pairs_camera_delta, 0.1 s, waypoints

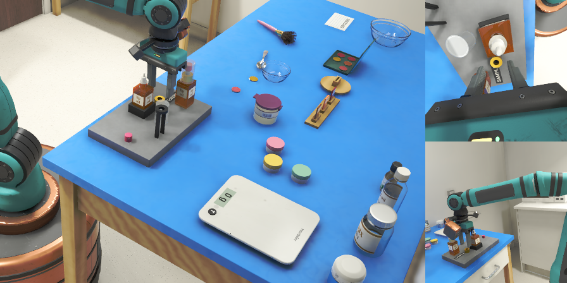R -130 -135 1394, -11 76 64, -84 -42 35, 45. Camera 845, 13 -78 -62

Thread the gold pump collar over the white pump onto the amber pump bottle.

position x=+0 y=+0 z=+0 rotation rx=+0.1 ry=+0.0 rz=+0.0
